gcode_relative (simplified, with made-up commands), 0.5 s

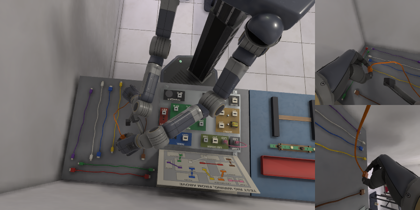R 511 -59 84, -34 -8 -94, 17 -99 2, 8, tips 15 29 124, 16 61 125, 6 44 68, -10 40 60, -21 39 54. L 697 88 216, -4 -44 -90, -99 14 -2, 8, tips 15 -30 124, 16 -61 126, 7 -45 64, -10 -42 57, -22 -41 52. Base. Camera 656 259 1206, -17 -17 -97, -71 70 1

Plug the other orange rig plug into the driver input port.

T1 G91 G1 X40.7 Y-20.6 Z24.8 A1.2 B-18.9 C-6.7 S0.0
T1 M100 (middle) 0.0 0.1 -0.9
T1 M100 (ring) 0.1 1.0 -1.0
T1 M100 (little) -0.4 1.0 -0.7
T2 G91 G1 X-27.9 Y20.7 Z39.7 A-8.2 B1.6 C6.1 S0.0
T2 M100 (thumb) -0.1 -0.3 -0.1
T2 M100 (index) 0.3 -0.1 -0.6
T2 M100 (little) -0.1 -1.0 -0.2
